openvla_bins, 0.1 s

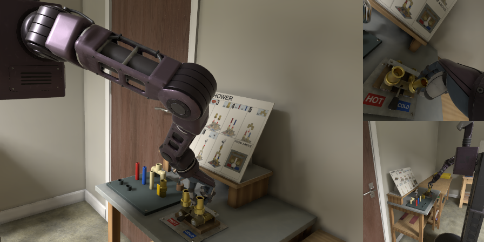R 54 236 886, -6 97 23, 91 -4 41, 17, tips 12 24 104, 21 53 105, 5 53 105, -8 35 48, -18 34 43. Base. Camera 513, 6 -97 -23

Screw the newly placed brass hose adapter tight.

128 128 128 127 164 137 5 128 128 128 128 128 128 128 128 128 128 128 128 128 129 128 128 128 128
